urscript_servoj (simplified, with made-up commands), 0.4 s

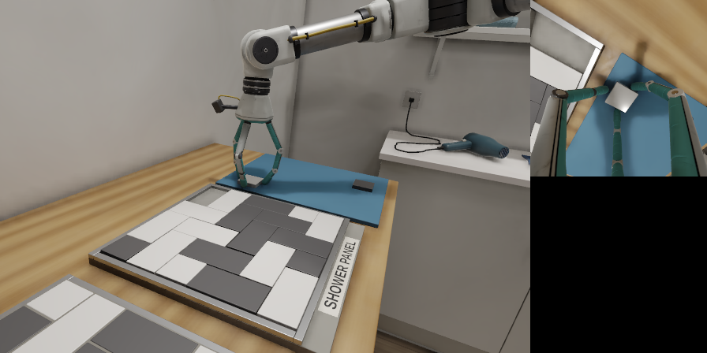R joints 86 50 -104 78 90 -72 121, 638 -407 22, 0 0 -100, -4 -100 0, 54, tips 0 -29 198, 32 16 200, -32 15 200. Torso joints 466. Base. Camera 373 253 303, 30 -88 -36, -93 -35 8
servoj([1.4937, 0.8747, -1.8179, 1.3674, 1.5774, -1.2575, 2.1138])
rq_move(176)
set_thumb([0.000, -0.029, 0.198])
set_index([0.032, 0.016, 0.200])
set_middle([-0.032, 0.015, 0.200])
set_torso([0.466])
set_base([0.000, 0.000, 0.0000])

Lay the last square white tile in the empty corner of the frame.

servoj([1.4939, 0.8770, -1.8175, 1.3680, 1.5773, -1.2567, 2.1121])
rq_move(157)
set_thumb([0.000, -0.039, 0.199])
set_index([0.037, 0.020, 0.200])
set_middle([-0.034, 0.019, 0.200])
set_base([0.000, 0.000, -0.0001])
